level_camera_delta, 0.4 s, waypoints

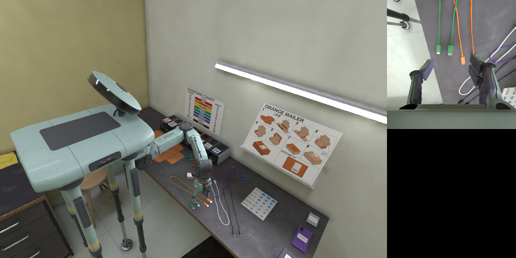R 112 964 757, 0 100 1, 78 0 63, 78. Base. Camera 1808, 4 55 84, 100 -8 0

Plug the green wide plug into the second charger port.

R499509498499500500450 B500500500
